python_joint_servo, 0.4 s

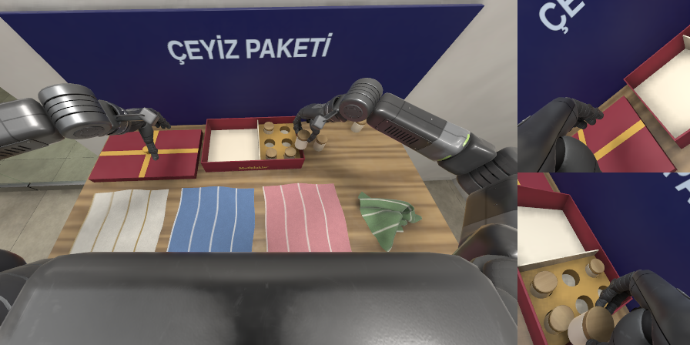R joints 63 51 -67 111 61 -62 23, 474 -158 157, -1 0 -100, 82 58 -1, 37, tips 15 20 124, 24 72 125, 6 72 126, -10 42 56, -22 42 51. L joints 113 77 -117 132 57 -63 64, 401 293 213, 0 0 -100, -100 0 0, 96, tips 15 12 123, 21 -106 124, 4 -106 125, -13 -107 122, -28 -104 102. Torso joints 340. Base. Head 0 60. Camera 64 0 614, 49 0 -87, 0 -100 0
right.servo_j([1.093, 0.894, -1.169, 1.940, 1.056, -1.085, 0.402])
right.gripper.move(0.037)
right.move_thumb(0.015, 0.020, 0.124)
right.move_index(0.024, 0.072, 0.125)
right.move_middle(0.006, 0.072, 0.126)
right.move_ring(-0.010, 0.042, 0.056)
right.move_little(-0.022, 0.042, 0.051)
left.servo_j([1.975, 1.340, -2.049, 2.304, 0.990, -1.099, 1.122])
left.gripper.move(0.096)
left.move_thumb(0.015, 0.012, 0.123)
left.move_index(0.021, -0.106, 0.124)
left.move_middle(0.004, -0.106, 0.125)
left.move_ring(-0.013, -0.107, 0.122)
left.move_little(-0.028, -0.104, 0.102)
torso.move(0.340)
base.move(0.000, 0.000, 0.000)
head.move(0.000, 1.046)

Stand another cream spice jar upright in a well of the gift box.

right.servo_j([1.163, 0.608, -1.224, 1.719, 0.996, -1.112, 0.411])
right.gripper.move(0.023)
right.move_thumb(0.016, 0.037, 0.120)
right.move_index(0.023, 0.063, 0.123)
right.move_middle(0.006, 0.062, 0.123)
right.move_ring(-0.011, 0.042, 0.057)
right.move_little(-0.021, 0.041, 0.052)
left.servo_j([1.973, 1.340, -2.050, 2.303, 0.988, -1.097, 1.123])
